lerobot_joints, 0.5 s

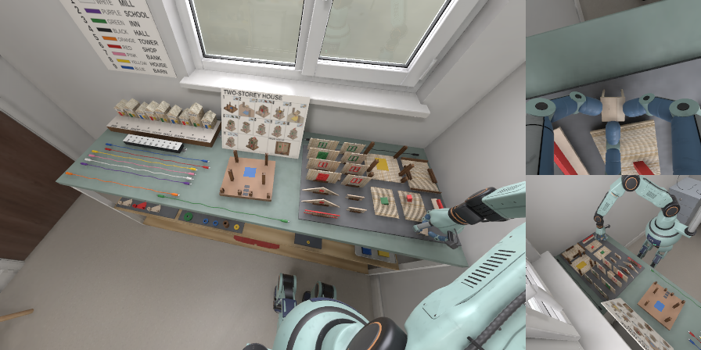R joints 42 45 94 11 34 -98, 370 -365 768, 0 -1 -100, 67 74 0, 25, tips 0 -23 132, 18 11 132, -16 8 132. Torso joints 244. Base. Camera 43 225 1478, 53 11 -84, 21 -98 0
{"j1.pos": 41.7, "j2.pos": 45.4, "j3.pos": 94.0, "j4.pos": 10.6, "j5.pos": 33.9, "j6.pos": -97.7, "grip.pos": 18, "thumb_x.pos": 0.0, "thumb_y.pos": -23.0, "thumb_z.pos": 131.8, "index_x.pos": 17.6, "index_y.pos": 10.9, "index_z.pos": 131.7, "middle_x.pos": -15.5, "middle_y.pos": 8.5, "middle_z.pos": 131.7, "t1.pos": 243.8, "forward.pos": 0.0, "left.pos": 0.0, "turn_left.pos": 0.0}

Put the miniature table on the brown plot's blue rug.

{"j1.pos": 41.3, "j2.pos": 41.2, "j3.pos": 95.6, "j4.pos": 9.9, "j5.pos": 36.4, "j6.pos": -96.5, "grip.pos": 7, "thumb_x.pos": 0.0, "thumb_y.pos": -20.6, "thumb_z.pos": 131.5, "index_x.pos": 12.9, "index_y.pos": 7.4, "index_z.pos": 130.0, "middle_x.pos": -11.7, "middle_y.pos": 6.5, "middle_z.pos": 130.4, "t1.pos": 243.8, "forward.pos": 0.1, "left.pos": 0.1, "turn_left.pos": 0.0}
